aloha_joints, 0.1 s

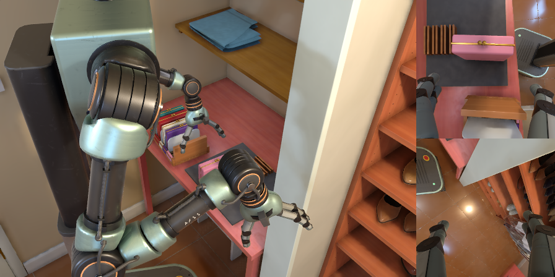R joints -23 18 142 12 -93 17, 362 -265 398, 41 0 -91, 91 -5 40, 126, tips 0 -75 146, 12 74 147, -12 74 147. L joints -24 29 87 49 -56 8, 290 351 133, 15 -28 -95, -94 -34 -5, 126, tips 0 85 139, 12 -84 140, -12 -84 140. Torso joints 923. Base. Camera 112 -795 1185, 13 74 -66, 99 -17 0
[-0.417, 0.505, 1.513, 0.864, -0.981, 0.132, 1.00, 0.000, 0.085, 0.139, 0.012, -0.084, 0.140, -0.012, -0.084, 0.140, -0.398, 0.314, 2.471, 0.215, -1.628, 0.293, 1.00, 0.000, -0.075, 0.146, 0.012, 0.074, 0.147, -0.012, 0.074, 0.147, 0.923, 0.000, 0.000, 0.000]

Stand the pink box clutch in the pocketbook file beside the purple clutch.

[-0.357, 0.374, 1.548, 0.703, -1.059, 0.187, 1.00, 0.000, 0.085, 0.139, 0.012, -0.085, 0.140, -0.012, -0.084, 0.140, -0.397, 0.314, 2.470, 0.216, -1.629, 0.293, 1.00, 0.000, -0.075, 0.146, 0.012, 0.074, 0.147, -0.012, 0.074, 0.147, 0.923, 0.000, 0.000, 0.000]
